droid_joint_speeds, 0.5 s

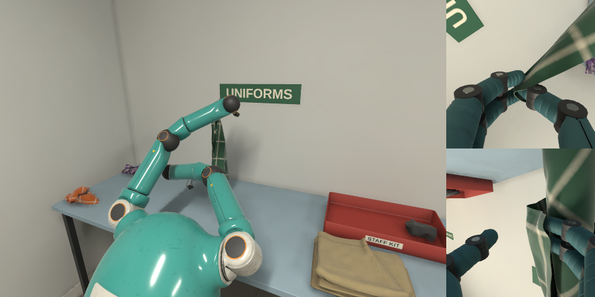R joints 156 -3 -104 55 69 -115 26, 558 111 205, 71 -65 -26, 68 74 1, 50, tips 0 -34 146, 12 33 147, -12 33 147. L joints 170 31 -93 49 -129 108 -145, 631 127 534, 69 68 -25, -54 27 -80, 0, tips 0 4 146, 12 -3 146, -12 -5 148. Torso joints 303. Base. Camera -437 -462 735, 84 44 -32, 46 -89 -3

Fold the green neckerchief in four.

[0.00, 0.00, 0.00, 0.01, 0.00, 0.00, 0.00, 0.60, 0.000, 0.000, 0.000, 0.000, 0.000, 0.000, 0.000, 0.000, 0.000, 0.00, 0.00, 0.00, 0.00, 0.00, 0.00, 0.00, 1.00, 0.000, 0.000, 0.000, 0.000, 0.000, 0.000, 0.000, 0.000, 0.000, 0.000, 0.000, 0.000, 0.000]
